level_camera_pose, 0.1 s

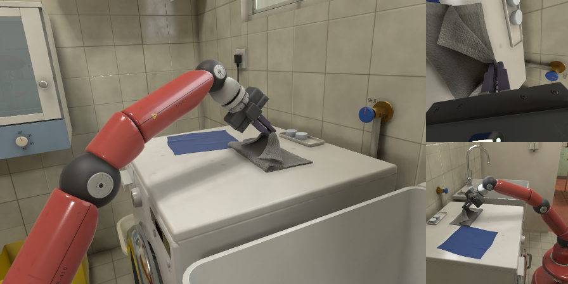R 140 200 744, 67 70 26, 65 -71 25, 4. Camera 1117, -2 29 96, 100 5 0
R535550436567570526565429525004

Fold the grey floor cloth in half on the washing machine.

R540555438567570526565428525003
